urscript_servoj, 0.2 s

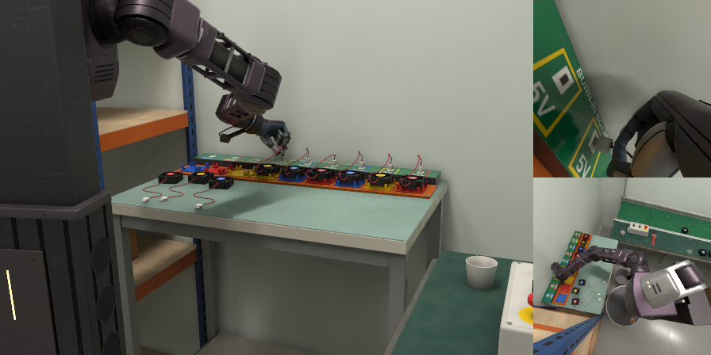R joints 56 31 -75 67 5 -79 55, 611 -296 48, -4 -61 -79, 95 -26 15, 0, tips 14 31 90, 17 39 91, 6 36 54, -8 34 49, -18 34 44. Torso joints 702. Base. Camera -884 -584 379, 94 22 -25, 22 -98 -3
servoj([0.9714, 0.5374, -1.3172, 1.1699, 0.0943, -1.3750, 0.9641])
rq_move(255)
set_thumb([0.014, 0.031, 0.090])
set_index([0.017, 0.039, 0.091])
set_middle([0.006, 0.036, 0.054])
set_ring([-0.008, 0.034, 0.049])
set_little([-0.018, 0.034, 0.044])
set_torso([0.702])
set_base([0.000, 0.000, 0.0000])

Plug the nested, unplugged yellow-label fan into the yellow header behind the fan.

set_thumb([0.015, 0.037, 0.087])
set_index([0.018, 0.036, 0.088])
set_middle([0.006, 0.036, 0.055])
set_ring([-0.008, 0.034, 0.050])
set_little([-0.017, 0.034, 0.044])
set_base([0.000, 0.000, 0.0003])
